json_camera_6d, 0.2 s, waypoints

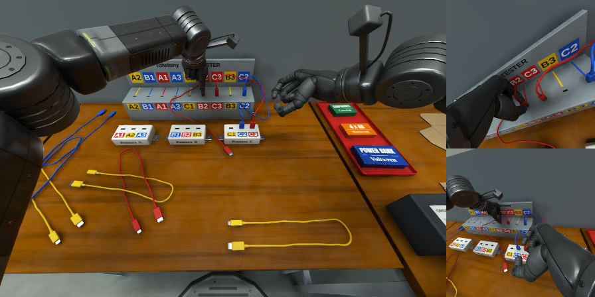R 116 -105 393, -70 43 57, 5 -76 64, 15, tips 17 26 106, 17 68 107, 6 43 74, -10 40 66, -21 39 60. L -73 -213 582, 0 64 77, 15 76 -63, 0, tips 14 -38 124, 16 -56 126, 6 -45 63, -10 -43 56, -22 -42 51. Base. Head 0 36. Camera 423, 0 -64 -76
{"right": {"position": [0.116, -0.105, 0.393], "rotation": [-0.708, -0.482, -0.516, 0.053, -0.765, 0.642], "gripper": 0.015, "thumb": [0.017, 0.026, 0.106], "index": [0.017, 0.068, 0.107], "middle": [0.006, 0.043, 0.074], "ring": [-0.010, 0.040, 0.066], "little": [-0.021, 0.039, 0.060]}, "left": {"position": [-0.073, -0.213, 0.582], "rotation": [0.988, -0.121, 0.095, 0.154, 0.757, -0.635], "gripper": 0.000, "thumb": [0.014, -0.038, 0.124], "index": [0.016, -0.056, 0.126], "middle": [0.006, -0.045, 0.063], "ring": [-0.010, -0.043, 0.056], "little": [-0.022, -0.042, 0.051]}, "base": [0.000, 0.000, 0.000], "head": [0.000, 0.627]}

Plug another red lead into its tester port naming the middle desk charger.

{"right": {"position": [0.116, -0.105, 0.393], "rotation": [-0.708, -0.482, -0.516, 0.053, -0.765, 0.642], "gripper": 0.015, "thumb": [0.017, 0.025, 0.106], "index": [0.017, 0.068, 0.107], "middle": [0.006, 0.043, 0.075], "ring": [-0.010, 0.040, 0.066], "little": [-0.021, 0.039, 0.059]}, "left": {"position": [-0.074, -0.209, 0.586], "rotation": [0.988, -0.118, 0.096, 0.152, 0.753, -0.640], "gripper": 0.001, "thumb": [0.017, -0.053, 0.119], "index": [0.019, -0.040, 0.120], "middle": [0.006, -0.045, 0.063], "ring": [-0.010, -0.043, 0.056], "little": [-0.022, -0.042, 0.051]}, "base": [0.000, 0.000, 0.000], "head": [-0.003, 0.627]}
